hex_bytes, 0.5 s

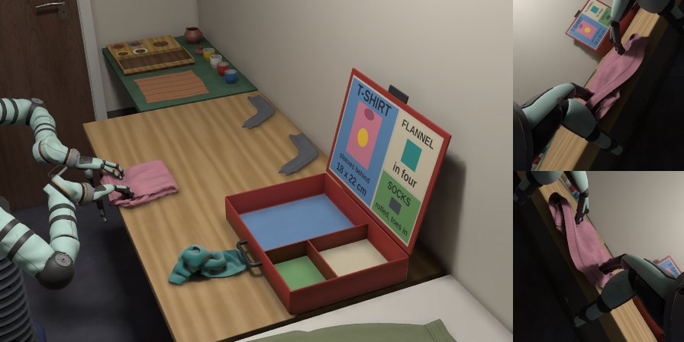R -432 1104 1662, 38 91 16, 66 -39 64, 81, tips 13 -11 103, 18 87 104, 3 91 105. L -489 1102 1805, 39 91 16, -92 40 -1, 81, tips 13 11 103, 17 -85 105, 3 -90 105. Base. Camera 1882, -1 51 86, 100 2 0

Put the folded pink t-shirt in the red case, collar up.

8247957CE7F58018040178008008007FD7AF81380F7F37F98238667D281F8007FA1FA80080080080F81C80380D7FB7FF800800800
